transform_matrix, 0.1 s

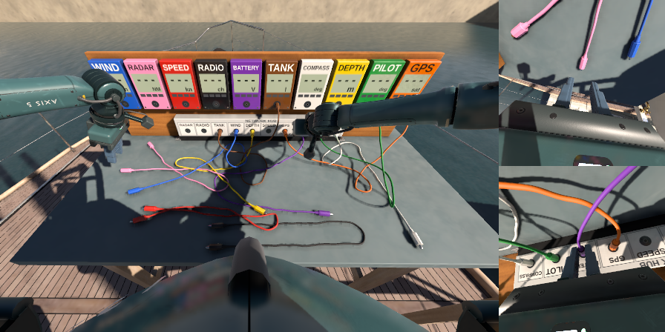R 640 -191 58, 70 -1 -71, 1 100 0, 13. L 506 397 81, -1 37 -93, -100 -6 -1, 30. Base. Head 0 46. Camera 108 0 440, 70 0 -72, 0 -100 0
right matrix: -0.715 0.013 0.699 0.640 0.007 1.000 -0.011 -0.191 -0.699 -0.003 -0.715 0.058; gripper: 0.013
left matrix: 0.055 -0.998 -0.014 0.506 -0.926 -0.056 0.373 0.397 -0.373 -0.007 -0.928 0.081; gripper: 0.030
base: 0.000 0.000 0.000
head: 0.000 0.801

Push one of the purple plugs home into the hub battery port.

right matrix: -0.703 0.011 0.711 0.650 0.006 1.000 -0.009 -0.192 -0.711 -0.002 -0.703 0.058; gripper: 0.000
left matrix: 0.054 -0.998 -0.017 0.507 -0.926 -0.056 0.372 0.397 -0.373 -0.005 -0.928 0.080
